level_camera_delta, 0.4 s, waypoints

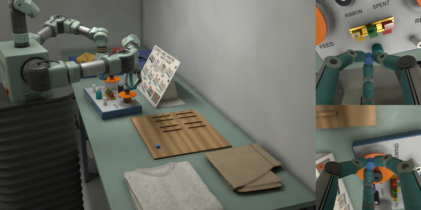R -135 696 1865, 0 100 0, -96 1 27, 12, tips 0 -11 146, 14 9 146, -13 7 146. L -310 696 2022, 0 100 0, 63 0 -77, 13, tips 0 15 146, 12 -7 146, -12 -7 146. Base. Camera 866, 0 40 92, 100 0 0

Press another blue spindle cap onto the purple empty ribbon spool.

R500500499500500500488t500509496i487493493m513495493 L500500499500500500487t500491496i489506494m511506493 B518597498
